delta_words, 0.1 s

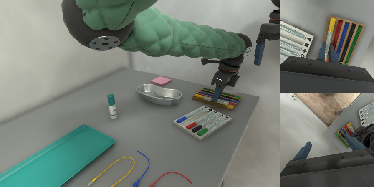R 447 226 665, 0 100 0, -94 0 -33, 110. L 275 375 672, -16 98 14, 65 0 76, 13. Camera 405, -3 45 89, 100 6 0

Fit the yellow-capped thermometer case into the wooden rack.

R right 0 tipaway 0 L left 2 down 2 away 2 tipaway 0 close 5
